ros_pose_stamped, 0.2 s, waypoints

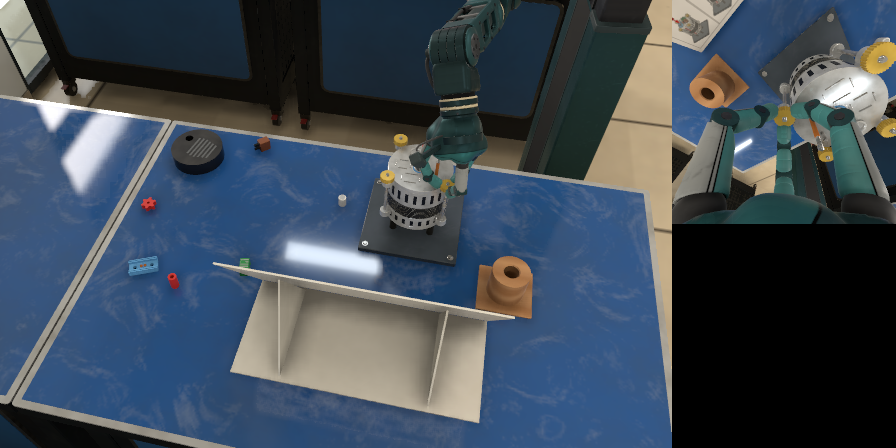R 227 503 173, 0 0 -100, 27 -96 0, 18, tips 0 -16 150, 15 9 150, -15 9 150. Base. Camera 342 1256 981, 7 -62 -78, -100 -10 -1
pose: {position: {x: 0.2268, y: 0.5032, z: 0.1735}, orientation: {x: -0.991, y: -0.135, z: 0.001, w: 0.000}}
gripper: {position: 0.0180}
thumb: {thumb_x: 0.0000, thumb_y: -0.0165, thumb_z: 0.1503}
index: {index_x: 0.0154, index_y: 0.0089, index_z: 0.1499}
middle: {middle_x: -0.0153, middle_y: 0.0088, middle_z: 0.1500}
base: {forward: 0.0000, left: 0.0000, turn_left: 0.000}

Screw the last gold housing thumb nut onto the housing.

pose: {position: {x: 0.2269, y: 0.5033, z: 0.1743}, orientation: {x: -0.993, y: -0.117, z: 0.001, w: 0.000}}
gripper: {position: 0.0289}
thumb: {thumb_x: 0.0000, thumb_y: 0.0162, thumb_z: 0.1275}
index: {index_x: -0.0226, index_y: -0.0131, index_z: 0.1151}
middle: {middle_x: 0.0229, middle_y: -0.0137, middle_z: 0.1143}
